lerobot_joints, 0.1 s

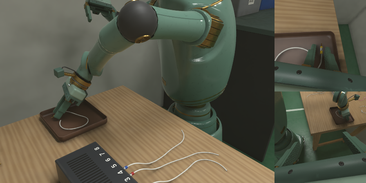R joints 74 48 -28 124 -97 104 -77, 420 -125 252, -7 77 -63, 90 33 29, 110. L joints -54 143 44 113 61 -67 -52, 614 231 22, 64 12 -76, 19 -98 0, 22. Torso joints 187. Camera 486 965 464, -18 -87 -46, -98 20 0
{"right_j1.pos": 74.1, "right_j2.pos": 48.4, "right_j3.pos": -27.8, "right_j4.pos": 123.7, "right_j5.pos": -97.1, "right_j6.pos": 103.7, "right_j7.pos": -77.4, "right_grip.pos": 100, "left_j1.pos": -54.5, "left_j2.pos": 143.3, "left_j3.pos": 44.0, "left_j4.pos": 113.3, "left_j5.pos": 61.2, "left_j6.pos": -66.9, "left_j7.pos": -51.8, "left_grip.pos": 20, "t1.pos": 187.2}

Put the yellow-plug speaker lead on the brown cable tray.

{"right_j1.pos": 74.0, "right_j2.pos": 48.4, "right_j3.pos": -27.8, "right_j4.pos": 123.7, "right_j5.pos": -97.1, "right_j6.pos": 103.7, "right_j7.pos": -77.4, "right_grip.pos": 100, "left_j1.pos": -54.4, "left_j2.pos": 143.4, "left_j3.pos": 44.0, "left_j4.pos": 113.4, "left_j5.pos": 61.2, "left_j6.pos": -67.0, "left_j7.pos": -51.8, "left_grip.pos": 23, "t1.pos": 187.2}
